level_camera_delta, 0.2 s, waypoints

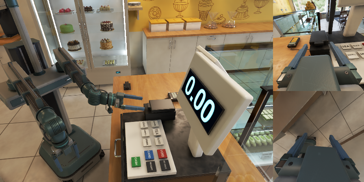R -341 718 477, 0 100 0, -64 0 -77, 80. L 10 538 691, 97 25 8, 8 -1 -100, 80. Camera 1654, -1 55 83, 100 3 0

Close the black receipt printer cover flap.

R500500500500500500500 L475467497502500484500
